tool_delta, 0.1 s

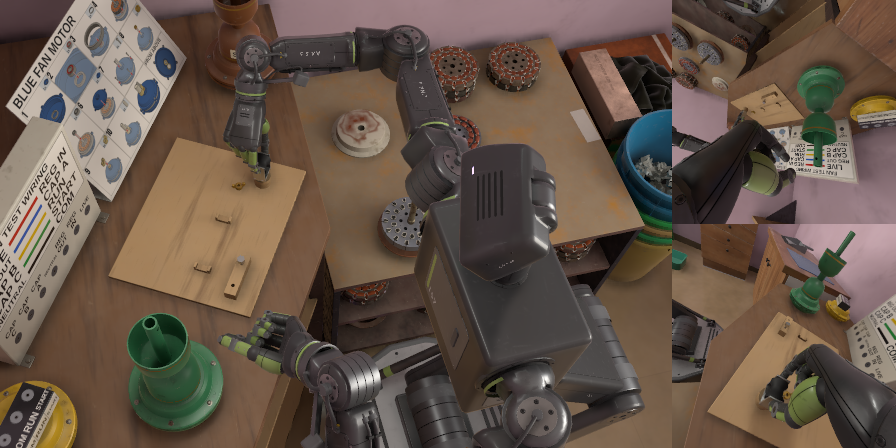R -121 1340 937, 13 99 -4, -29 0 -96, 20, tips 15 22 124, 16 70 126, 6 43 66, -10 40 59, -21 40 53. L -126 1088 439, -95 5 30, -20 -85 -49, 3, tips 15 -34 124, 16 -60 126, 6 -44 74, -10 -40 66, -21 -39 60. Base. Camera 1433, 2 86 51, 100 -3 0

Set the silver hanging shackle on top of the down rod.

R500501490500500500485t501511498i501488498m500500498r500501499l500500499 L500500500500500500501t500500500i499500500m500500500l500500499 B500500500
